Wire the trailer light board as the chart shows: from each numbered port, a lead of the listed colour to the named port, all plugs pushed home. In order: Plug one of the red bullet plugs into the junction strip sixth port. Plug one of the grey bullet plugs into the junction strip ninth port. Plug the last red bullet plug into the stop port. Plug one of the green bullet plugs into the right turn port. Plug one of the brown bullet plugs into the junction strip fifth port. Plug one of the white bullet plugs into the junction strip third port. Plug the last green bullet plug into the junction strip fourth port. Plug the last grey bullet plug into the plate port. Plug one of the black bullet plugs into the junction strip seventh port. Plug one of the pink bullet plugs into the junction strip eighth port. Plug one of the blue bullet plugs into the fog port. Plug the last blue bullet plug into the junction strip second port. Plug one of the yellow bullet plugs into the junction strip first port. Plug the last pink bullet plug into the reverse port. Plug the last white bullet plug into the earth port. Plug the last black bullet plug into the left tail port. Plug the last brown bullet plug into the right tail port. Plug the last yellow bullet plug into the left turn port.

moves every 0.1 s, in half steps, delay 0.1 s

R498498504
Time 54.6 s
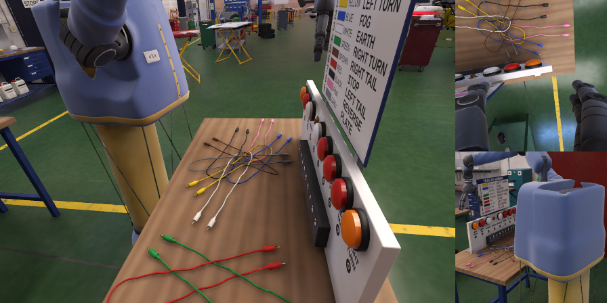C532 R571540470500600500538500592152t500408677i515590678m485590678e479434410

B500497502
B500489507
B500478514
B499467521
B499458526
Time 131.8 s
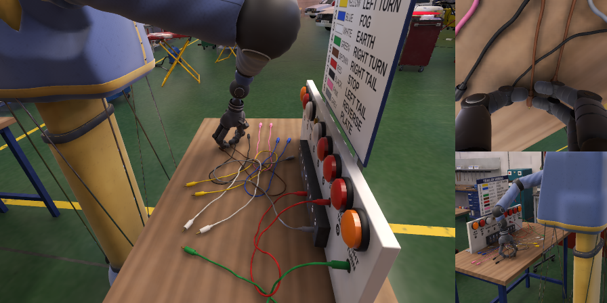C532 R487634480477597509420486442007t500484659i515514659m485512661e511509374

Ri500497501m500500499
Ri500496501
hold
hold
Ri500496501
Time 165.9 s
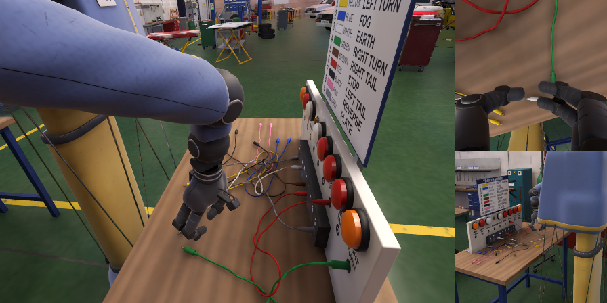C532 R471620357483598514439501421021t500478659i515521660m485521660e418484279

R464516462
R482512483
R494506497
hold
hold
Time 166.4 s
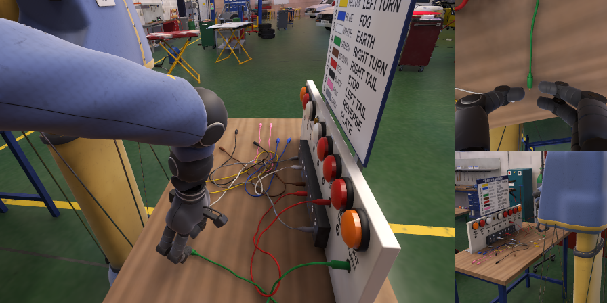C532 R464624348481598511450500414021t500478659i515521660m485521660e411484277

hold
hold
hold
R501504502500498500500
R504512500
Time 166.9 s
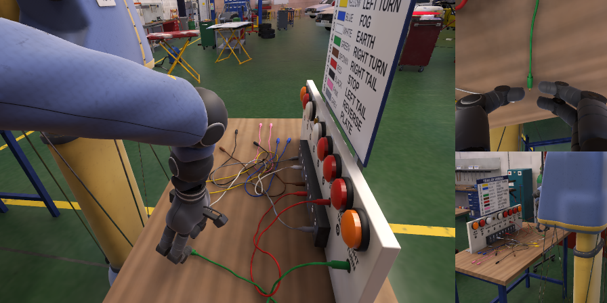C532 R463624348481598511449500414021t500478659i515521660m485521660e411484277

R508526498500496500500
R510536497500494500500
R508538498
R504532500
R501518502499500498500e511502503
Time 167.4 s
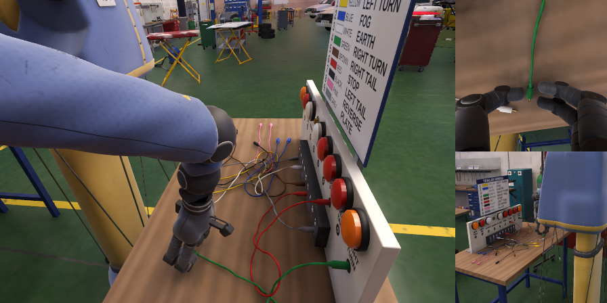C532 R466631347480597511453500412021t500478659i515521660m485521660e416487278

R499508503e505500502
R499502503
R496502502
hold
Ri500501502
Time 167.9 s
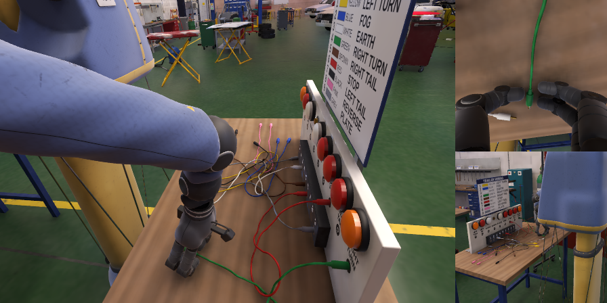C532 R466634347481598510453500412021t500478659i515520659m485521660e417488279

hold
R499500503i500501503
Rt500504500i500498502m500496500
Rt500505500i500497502
Ri500496501m500495500
Rt500504500i500496501m500495500
Rt500503500i500496501m500495500
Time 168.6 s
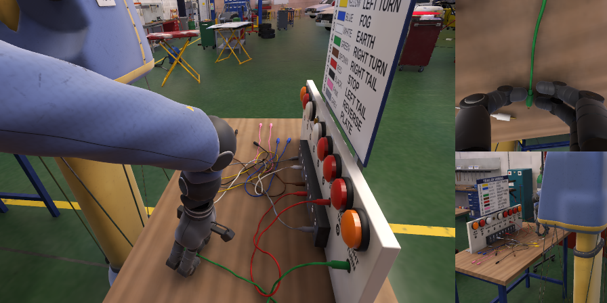C532 R466635347481598510453500412011t500483659i515516659m485516660e417488279

Rt500503500m500495500
Rt500504500i500497502m500495501
Rt500499499i500497501m500501500
Rt500498499i500496501
Ri500496501m500501499
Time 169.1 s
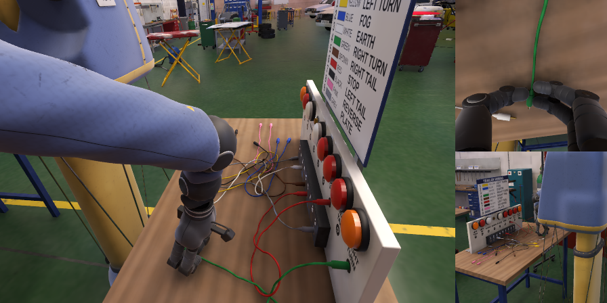C532 R466634347481598510453500412006t500484659i515512659m485514660e417488279

Ri500496501
Ri500497501
Ri500496501
hold
Ri500496501
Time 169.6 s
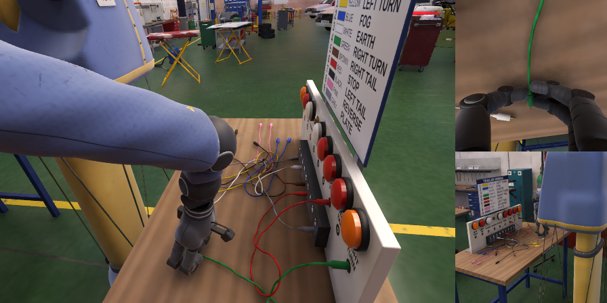C532 R466634347481598510453500412005t500483658i515507659m485514660e417488279

Rt500501500i500500501
Rt500504499i500499500m500498499
Rm500497499
Rt500505498m500496498
R497494504i500498499
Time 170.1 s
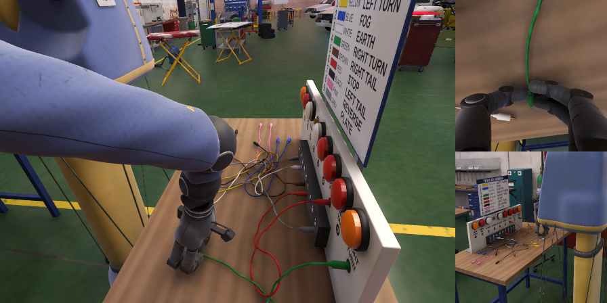C532 R466634347481598510453500412003t500484658i515505659m485514660e417488279

R497486504t500505497i500497499m500495498
R498478501t500506497
R498472501t500504498i500498499m500496499
R499466503m500497499
R499464503
